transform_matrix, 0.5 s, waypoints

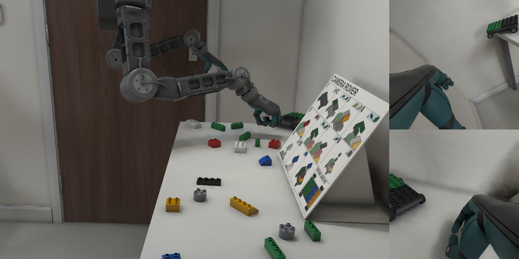R 515 -213 32, 15 24 -96, 88 -47 2, 0, tips 17 33 107, 19 51 108, 6 43 75, -10 40 66. L 361 232 121, 1 0 -100, -100 0 -1, 96, tips 15 12 123, 21 -106 124, 4 -106 125, -13 -107 122. Base. Camera 158 -1616 449, 6 96 -29, 100 -6 1
right matrix: 0.447 0.882 0.147 0.515 0.850 -0.470 0.237 -0.213 0.278 0.019 -0.960 0.032; gripper: 0.000; thumb: 0.017 0.033 0.107; index: 0.019 0.051 0.108; middle: 0.006 0.043 0.075; ring: -0.010 0.040 0.066
left matrix: 0.003 -1.000 0.006 0.361 -1.000 -0.003 0.003 0.232 -0.003 -0.006 -1.000 0.121; gripper: 0.096; thumb: 0.015 0.012 0.123; index: 0.021 -0.106 0.124; middle: 0.004 -0.106 0.125; ring: -0.013 -0.107 0.122
base: 0.000 0.000 0.000

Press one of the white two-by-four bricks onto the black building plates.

right matrix: 0.520 0.851 0.075 0.540 0.840 -0.526 0.134 -0.187 0.154 -0.007 -0.988 0.079; gripper: 0.028; thumb: 0.015 0.018 0.107; index: 0.016 0.076 0.108
